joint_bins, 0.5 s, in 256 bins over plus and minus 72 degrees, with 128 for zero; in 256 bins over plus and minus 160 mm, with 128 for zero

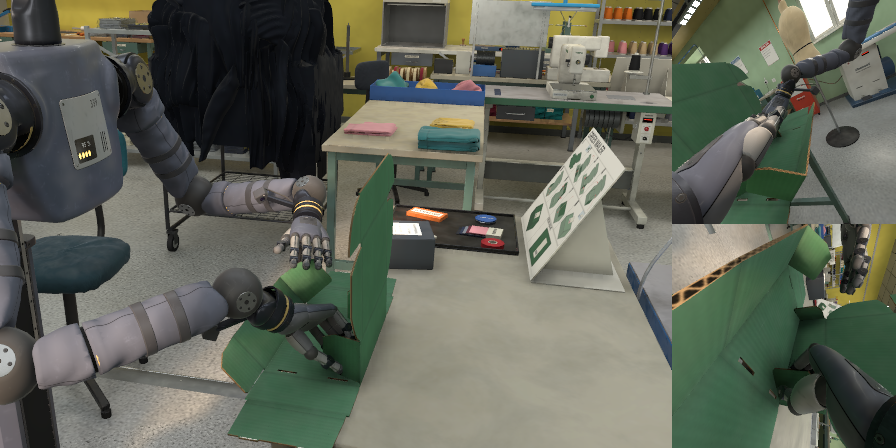R joints 22 31 -39 102 37 -46 -52, 568 -110 17, 63 -11 -77, 19 98 2, 0, tips 11 45 121, 16 57 126, 4 55 125, -12 53 121, -28 52 109. L joints 12 30 -15 101 91 -71 -54, 448 106 63, -3 -51 -86, -29 83 -48, 28, tips 56 -103 75, 26 -140 101, 4 -153 102, -18 -145 98, -39 -120 89. Torso joints 700. Base. Camera 712 -1015 591, -15 93 -34, 99 17 2

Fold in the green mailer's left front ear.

128 128 128 128 128 128 128 0 128 128 128 128 128 128 128 128 128 128 128 128 128 128 128 132 122 123 118 122 133 108 75 128 128 128 128 128 128 128 128 128 128 128 128 128 128 128 128 128 128 128
